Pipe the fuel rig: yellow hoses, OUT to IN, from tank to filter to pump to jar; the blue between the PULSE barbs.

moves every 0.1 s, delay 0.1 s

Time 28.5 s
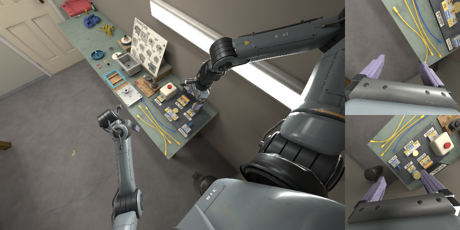C566 R529637333484599502479494598094e608540322 L437670302507599509600494493094e459638216

hold
B501501498
B502504493
B505509487
B508514480
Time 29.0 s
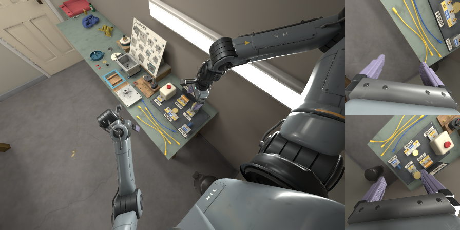C566 R529637333484599502479494598094e608540323 L437670302507599509600494493094e460638215

B510518473
B513522466
B515526460
B517530455
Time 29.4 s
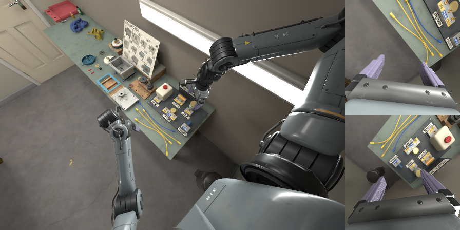C566 R529637333484599502479494598094e608540324 L437670301507599509600494493094e461638215

B520534449
B522537444
B524540439
B526542434
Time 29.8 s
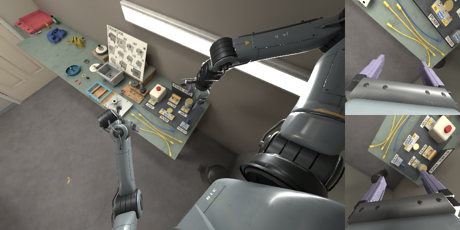C566 R529637333484599502479494598094e608540324 L437670302506599508600494493094e462638215

B528545430
B529547428
B531549424
B532550421
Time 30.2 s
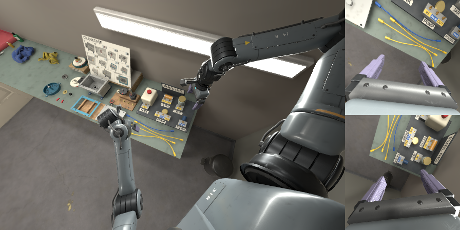C566 R529637333484599502479494598094e608540325 L437670301506599508600494493094e462638215

B533551420
B533552419
B534553418
B534553417
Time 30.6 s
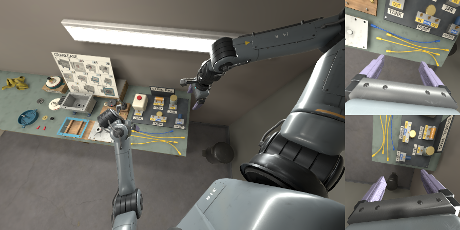C566 R529637333484599502479494598094e608540325 L437670301506599508600494493094e462638214

B534553417
B533552418
B532551420
B532551422
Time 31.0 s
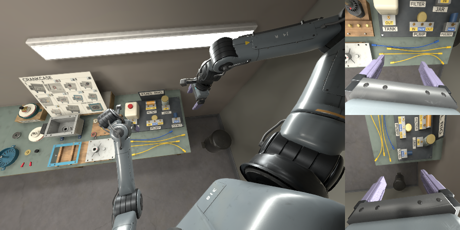C566 R529637333484599502479494598094e608540325 L437670301506599508600494493094e462638214

B531549424
B530547427
B528545430
B526542434
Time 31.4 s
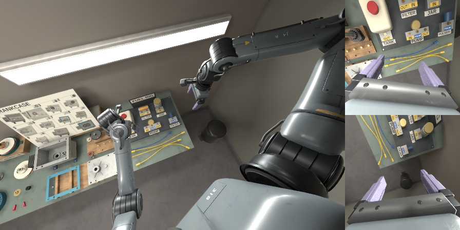C566 R529637333484599502479494598094e608540325 L437670302506599508600494493094e462638215

B524539439
B522536444
B520533449
B517530454
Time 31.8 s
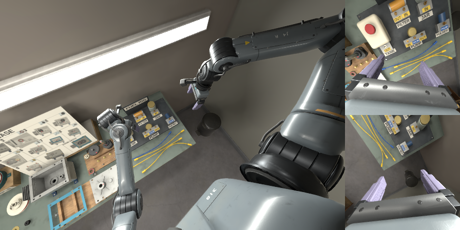C566 R529637333484599502479494598094e608540324 L437670302506599508600494493094e461638215

B515526460
B513522467
B510518473
B507514479
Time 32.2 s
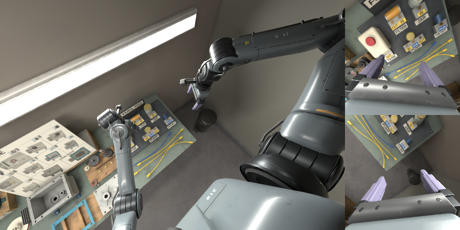C566 R529637333484599503479494598094e608540323 L437670302506599508600494493094e460638215

B505510486
B503505493
hold
hold
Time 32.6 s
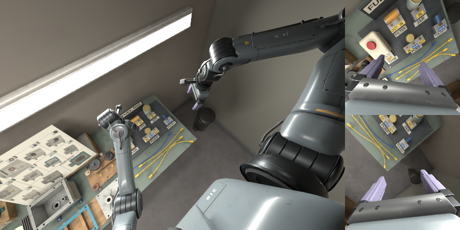C566 R529637333484599502479494598094e608540322 L437670302506599509600494493094e460638216

hold
hold
hold
L499499501500502501500
L495497502501507504500
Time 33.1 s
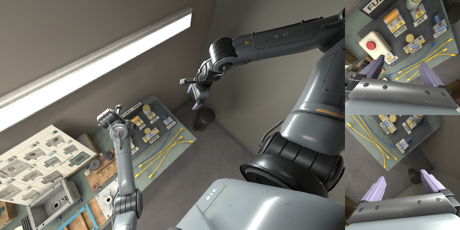C566 R529637333484599502479494598094e608540322 L437670302507599509600494493094e459638216

L490493505503514509500
L487489508504521514500
L485485511504528518500
L484480513503535522500
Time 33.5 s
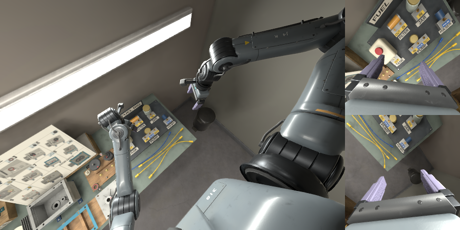C566 R529637333484599502479494598094e608540322 L433667304496599512596508473094e456638215

L485477516502542525500
L490475518500548529500
L497474518497552533500
L505476517494557536500
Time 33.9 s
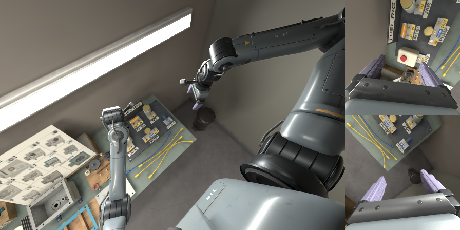C566 R529637333484599502479494598094e608540322 L427657311470592526552539424094e448637211

L515481514490560538500
L525489509487562540500
L533497502484564541500
L540508491480564541500
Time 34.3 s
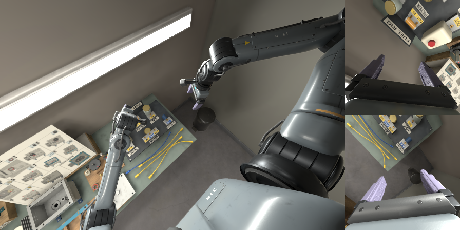C566 R529637333484599502479494598094e608540322 L434648317456574551450527418094e434634205

L543520480478564541500
L542530468477564540500
L538538455477562537500
L533542444476559534500
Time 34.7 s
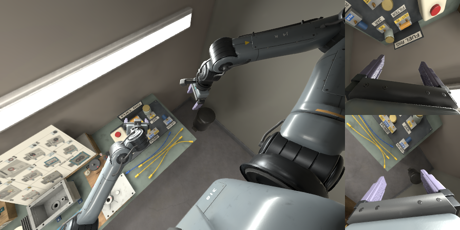C566 R529637333484599502479494598094e608540322 L452656308470569566408460501094e422628197

L525543436476556531500
L518542430477553526500
L510538428478549522500
L504532429479543518500e488490482
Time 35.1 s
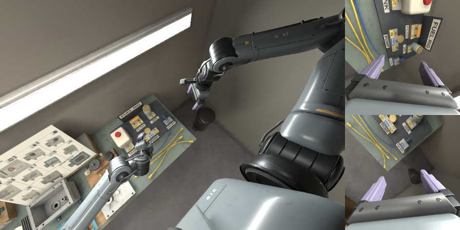C566 R529637333484599502479494598094e608540322 L463675280490582557472443577094e411621188

L500525435481537514500
L498520442483532510500
L496514453486525508500
L496508465490518505500
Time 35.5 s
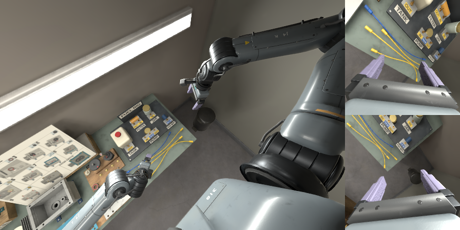C566 R529637333484599502479494598094e608540322 L464686251497594535535468588094e406616180

L498505479494511503500
L499503490497505501500
hold
hold
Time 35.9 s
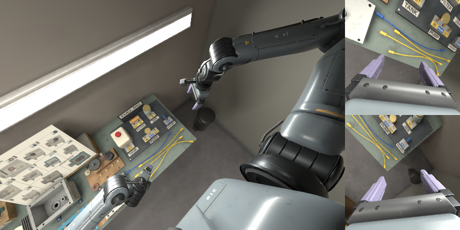C566 R529637333484599502479494598094e608540322 L463689240498597525553480582094e405615177

hold
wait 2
L500499501
hold
hold
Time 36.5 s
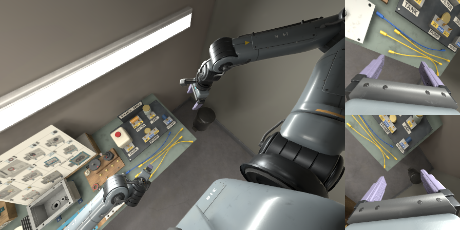C566 R529637333484599502479494598094e608540322 L463689240498597525553479582094e405615178

hold
R508496499498500500460 L501503500498503501460
R517490498496500499460 L501505499497506501460e498495510
R530485497493500499460 L502508499496510500460e497491512
R537483495491501499500 L500510498494513501500e497493514
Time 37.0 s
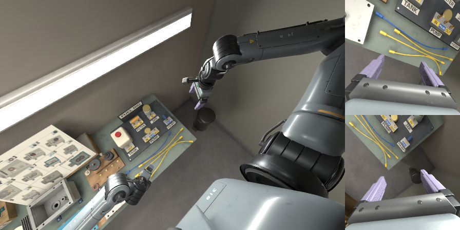C566 R533635332484599500479497598094e612542320 L463690240498597523557482580094e405614180

R531489494492501498500 L501508498495511501460e500496512
R520496495494501498460 L500504499497507500460e500497508
R515499496495501498461e508511494 L499503499497505500469e499497507
R515499496496501499500e507497492 L500503499498505500500
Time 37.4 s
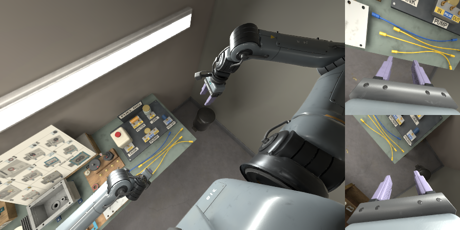C566 R545630330485598489480508598054e624558315 L463693239501599517569488572044e404612185

R516498497497501499500e508489491 L501503500498505500500e500496507
R515499496496501499500e506482490 L500504499498505501500
R517505494495502499500e505471487 L500504500497507501500
R521520488493505498500e505467485 L501506498495511501500e501495515
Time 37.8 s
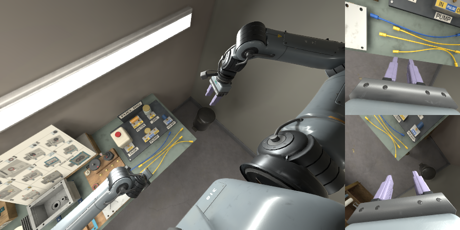C566 R551630329486598483482514597047e628554311 L463695239501599513574490566028e404611188

R519533483494507498500 L501507498493515501500e500490522
R510542483496508498500 L500507498493516501500e502488526
R500546485499507498500 L500506498493516501500e502487527
R493547486500506497500 L500505497492516501500e504486528
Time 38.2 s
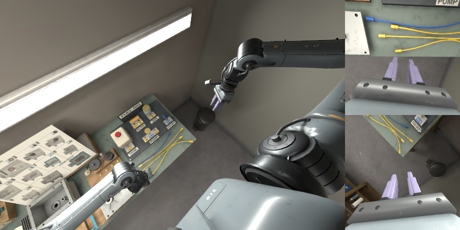C566 R559643322487596476491523597028e629548308 L464698238501600504586497550028e404607196

R489545487502506496500 L500504498492516501500e505485528
R488545487503506496500 L499504498493516501500e507485528
R487545487503505495500 L499504497493516501500e508485528
R485545488504504494500 L499503498493516501500e510488526
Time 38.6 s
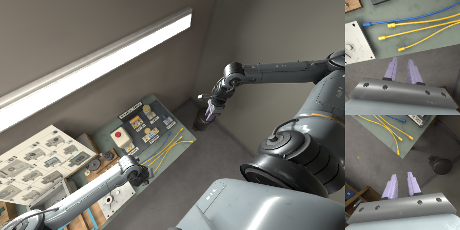C566 R555663316490597479502522598028e627567314 L464700237499600492596503527028e407601209

R483545488504504494500e479561504 L499503498492516501500
R484544487504504493500e473549506 L500503497492516501500
R484543488504503492500e467543508 L500504498493517501500e514492523
R483543487504502491500e461539509 L499505499493517501500e516489526
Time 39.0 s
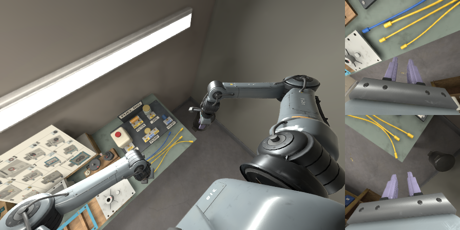C566 R548684311499599484510516598028e618594316 L463701236494598481600506502028e412598219

R484543487505501489500e455534510 L499505499493516501500e517495521
R485543485505500487500e447531510 L499507498493516501500
R487541484504500486500e441528508 L499510497493516501500
R490537485503499484500e436521507 L499512498493516501500
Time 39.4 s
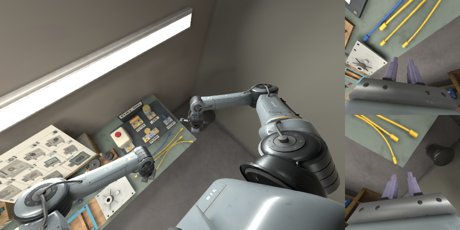C566 R541703304515598490514508599028e598610320 L463704236487596473597507476028e419595228

R495531486502497483500e432512507 L500514499493516501500
R498525488501497483500e432504504 L499518498493516502500
R502520489500497483500e435501499 L500522497493516501500
R505515490500496483500e439501493 L500526498494516501500
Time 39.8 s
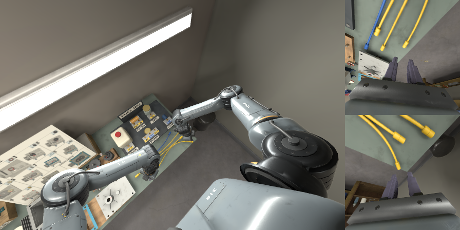C566 R538717299539592494512501599028e568616323 L462711235478592467588504452028e428600234

R505511493500496485500e449501490 L500527499495515501500
R505506495499497489500e464501490 L501522499496511501500e519519501
R504503497499498493500e480500493 L501514499497507500500
L500506500
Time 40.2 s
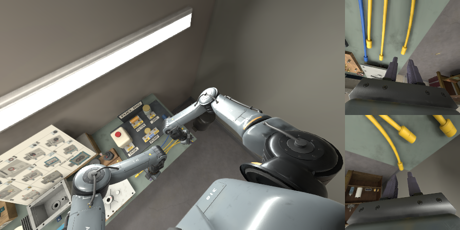C566 R540722296558581496507500600028e546616319 L462721234469589465575501434028e438607236

L499502501
hold
hold
hold
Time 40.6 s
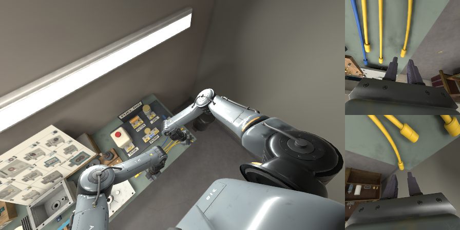C566 R540723295560580497506500600028e544616318 L462723234468588465574499432028e440609236

hold
L500500499
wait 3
R500505500500501500500 L500505500
R500510501e494501497 L499510500500500501500
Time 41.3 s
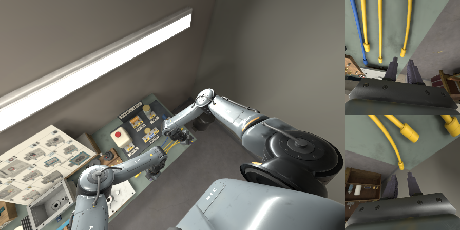C566 R540723295560580497506500600028e544616318 L462723234468588465574500432028e440609236

R500514500500501500500e489500496 L500514499
R499515500e487500495 L500515500
R499512500e490501495 L500512501
R499508501e494500496 L500508500e503508495
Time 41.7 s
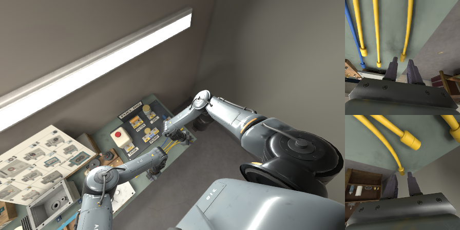C566 R540728295560580496507500600028e540617316 L462729233468588465574500432028e443612235

R500504501e497500498 L500505500e500506495
R500502500e498500499
hold
R500500500500501500472 L500499501500499500472
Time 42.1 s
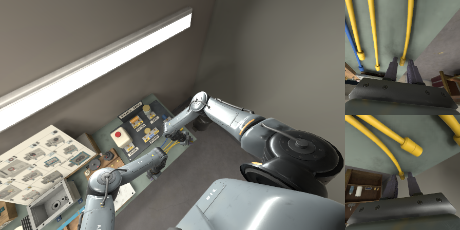C566 R540731295560580496507500600028e538617315 L462731233468588465574500432028e444615234

hold
L500500500500500500500
hold
hold
